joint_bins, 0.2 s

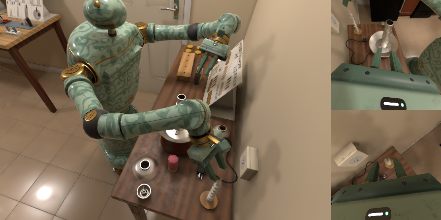R joints 111 35 -78 63 -145 96 13, 751 -323 254, 55 -15 -82, -26 -96 0, 40. L joints 108 22 -60 71 -92 103 -76, 568 10 346, -13 -75 -64, -98 18 -1, 24. Torso joints 208. Base. Camera 721 -606 792, -31 59 -74, 88 47 0

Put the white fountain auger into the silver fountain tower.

123 123 130 117 129 120 126 93 128 128 128 128 128 128 128 56 128 128 128 128
